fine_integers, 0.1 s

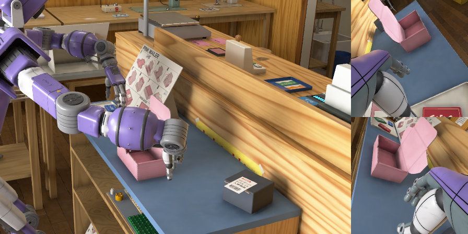R 429 -545 928, 7 12 -99, 47 87 14, 40, tips 15 20 124, 24 74 125, 7 75 125, -10 40 66. L 482 121 921, 0 0 -100, -16 99 0, 96, tips 15 11 123, 23 -103 125, 6 -106 125, -10 -40 72. Base. Camera -177 -1813 1670, 41 83 -37, 90 -43 3
42938,-54529,92761,7658,30016,2103,3994,1517,1952,12399,2400,7436,12548,662,7455,12518,-996,4012,6618,48158,12114,92142,-2478,31292,-46,9600,1524,1123,12334,2309,-10345,12508,626,-10579,12522,-966,-3970,7213,0,0,0

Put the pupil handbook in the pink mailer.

42939,-54529,92764,7658,30015,2103,3952,1525,1945,12401,2396,7380,12544,659,7458,12514,-997,4075,6619,48157,12122,92133,-2479,31294,-43,9600,1526,1194,12321,2331,-10568,12473,657,-10678,12463,-966,-3970,6613,-1,-21,0
